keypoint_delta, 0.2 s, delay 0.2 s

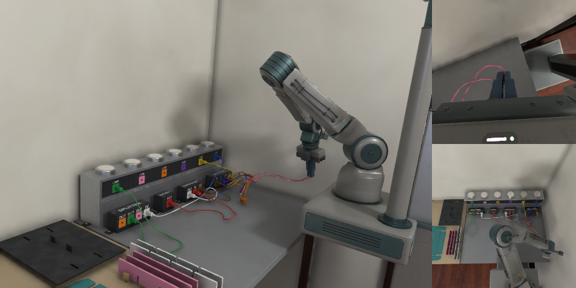R 433 422 1447, 18 97 16, 64 1 -77, 2. Camera 573, 2 22 98, 100 -8 0

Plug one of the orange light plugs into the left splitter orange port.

R500560497509501494500501498
